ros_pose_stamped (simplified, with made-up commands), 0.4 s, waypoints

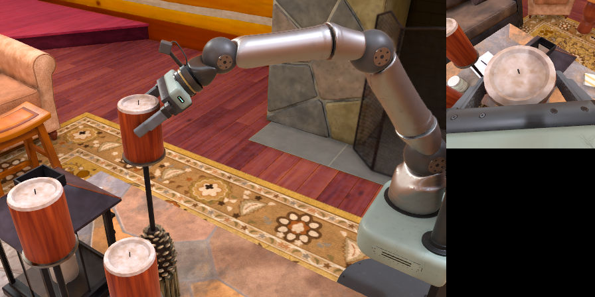R 549 574 1031, 55 61 -57, 75 -66 0, 110. Base. Camera -91 1149 1464, 50 -69 -52, -81 -58 0
pose: {position: {x: 0.5492, y: 0.5744, z: 1.0311}, orientation: {x: -0.808, y: -0.363, z: -0.423, w: 0.189}}
gripper: {position: 0.1098}
base: {forward: 0.0000, left: 0.0000, turn_left: 0.000}

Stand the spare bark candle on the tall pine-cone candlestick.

pose: {position: {x: 0.5056, y: 0.5258, z: 1.0821}, orientation: {x: -0.808, y: -0.364, z: -0.423, w: 0.189}}
base: {forward: -0.0002, left: 0.0000, turn_left: 0.000}
